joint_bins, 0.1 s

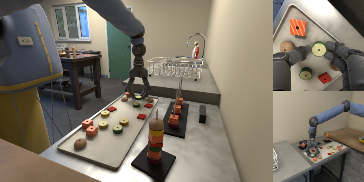R joints 103 9 -111 96 -70 11 148, 729 105 29, 0 0 -100, 88 48 0, 32, tips 0 -28 176, 15 25 178, -15 26 178. Torso joints 657. Camera 917 -664 340, -24 91 -34, 97 25 1

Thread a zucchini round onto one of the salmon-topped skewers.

131 128 128 129 128 131 129 27 128 128 128 128 128 128 128 128 128 128
